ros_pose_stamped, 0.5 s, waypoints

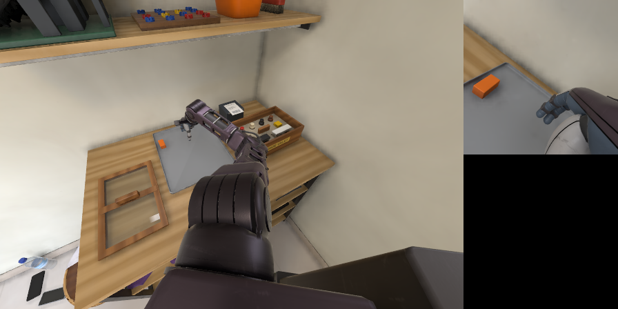R 347 -621 94, 14 10 -98, 62 -78 1, 63, tips 13 1 105, 20 77 105, 6 77 105, -8 34 55, -18 33 50. Base. Head -83 49. Camera 59 -82 593, 8 -65 -75, -99 -12 0
pose: {position: {x: 0.3473, y: -0.6214, z: 0.0939}, orientation: {x: -0.940, y: -0.329, z: -0.085, w: 0.024}}
gripper: {position: 0.0629}
thumb: {thumb_x: 0.0128, thumb_y: 0.0011, thumb_z: 0.1047}
index: {index_x: 0.0202, index_y: 0.0766, index_z: 0.1054}
middle: {middle_x: 0.0057, middle_y: 0.0767, middle_z: 0.1052}
ring: {ring_x: -0.0082, ring_y: 0.0340, ring_z: 0.0553}
little: {little_x: -0.0179, little_y: 0.0326, little_z: 0.0500}
base: {forward: 0.0000, left: 0.0000, turn_left: 0.000}
head: {pan: -1.448, tilt: 0.849}

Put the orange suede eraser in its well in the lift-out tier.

pose: {position: {x: 0.4946, y: -0.6119, z: 0.0634}, orientation: {x: -0.935, y: -0.331, z: -0.120, w: 0.045}}
thumb: {thumb_x: 0.0129, thumb_y: 0.0016, thumb_z: 0.1047}
index: {index_x: 0.0201, index_y: 0.0767, index_z: 0.1054}
middle: {middle_x: 0.0057, middle_y: 0.0768, middle_z: 0.1052}
ring: {ring_x: -0.0082, ring_y: 0.0341, ring_z: 0.0554}
little: {little_x: -0.0174, little_y: 0.0326, little_z: 0.0494}
